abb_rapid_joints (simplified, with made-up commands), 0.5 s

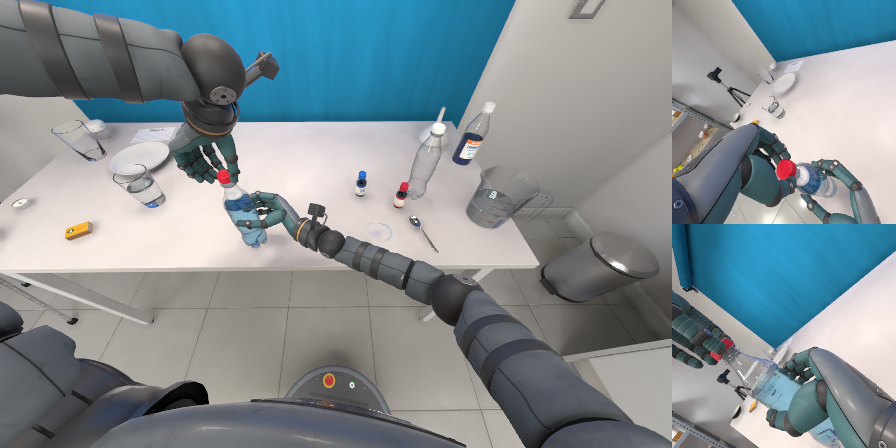R joints 52 -1 -85 65 -138 -13 -81, 428 279 127, -29 96 0, 96 29 3, 48, tips 16 15 124, 21 79 125, 4 78 125, -12 78 121, -27 76 109. L joints -36 138 42 110 91 -92 121, 432 279 242, 1 0 -100, -34 -94 0, 23, tips 14 -27 124, 20 -65 125, 3 -66 125, -12 -60 122, -28 -63 109. Torso joints 656. Camera 127 13 530, 60 10 -80, 16 -99 0
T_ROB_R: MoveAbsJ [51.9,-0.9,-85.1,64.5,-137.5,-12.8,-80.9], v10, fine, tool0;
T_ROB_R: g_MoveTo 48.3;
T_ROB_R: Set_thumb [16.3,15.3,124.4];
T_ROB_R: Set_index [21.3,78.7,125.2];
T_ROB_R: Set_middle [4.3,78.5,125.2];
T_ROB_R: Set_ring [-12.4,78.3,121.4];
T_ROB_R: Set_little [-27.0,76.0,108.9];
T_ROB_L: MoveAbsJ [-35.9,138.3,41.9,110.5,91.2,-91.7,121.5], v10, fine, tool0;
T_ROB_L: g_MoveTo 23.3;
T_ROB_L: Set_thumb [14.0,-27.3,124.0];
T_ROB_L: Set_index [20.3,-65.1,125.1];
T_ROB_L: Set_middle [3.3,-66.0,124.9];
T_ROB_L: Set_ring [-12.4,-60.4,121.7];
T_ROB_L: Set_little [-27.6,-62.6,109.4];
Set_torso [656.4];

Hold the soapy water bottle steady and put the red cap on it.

T_ROB_R: MoveAbsJ [52.0,-0.8,-85.4,64.3,-137.5,-12.9,-80.8], v10, fine, tool0;
T_ROB_R: g_MoveTo 33.7;
T_ROB_R: Set_thumb [13.2,42.4,118.3];
T_ROB_R: Set_index [20.5,65.2,123.1];
T_ROB_R: Set_middle [4.0,70.9,123.0];
T_ROB_R: Set_ring [-12.6,74.8,120.7];
T_ROB_R: Set_little [-27.1,75.8,108.9];
T_ROB_L: MoveAbsJ [-26.6,111.0,40.1,122.0,79.8,-69.6,62.1], v300, fine, tool0;
T_ROB_L: g_MoveTo 8.2;
T_ROB_L: Set_thumb [16.0,-47.4,117.8];
T_ROB_L: Set_index [19.7,-51.5,120.4];
T_ROB_L: Set_middle [4.0,-57.4,122.1];
T_ROB_L: Set_ring [-12.4,-61.1,121.7];
T_ROB_L: Set_little [-27.6,-62.5,109.4];
